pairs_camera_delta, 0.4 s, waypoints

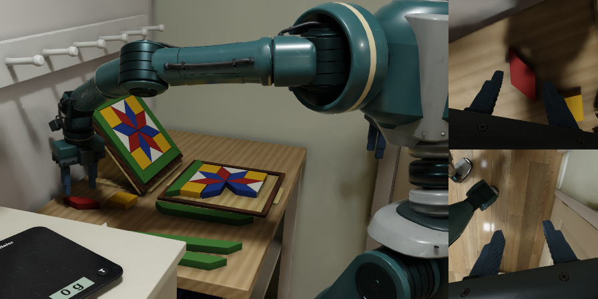R 408 1 1371, -5 94 34, -7 -35 94, 52. L -345 88 1209, -10 91 41, 77 -19 61, 53. Base. Camera 567, 4 -94 -35

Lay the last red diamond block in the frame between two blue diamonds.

R: position x=+0 y=+0 z=+0 rotation rx=-0.1 ry=+0.3 rz=+0.1 | L: position x=+1 y=+17 z=+6 rotation rx=-2.8 ry=-12.4 rz=-8.8 | base forward=+0 left=+0 turn_left=+0.0
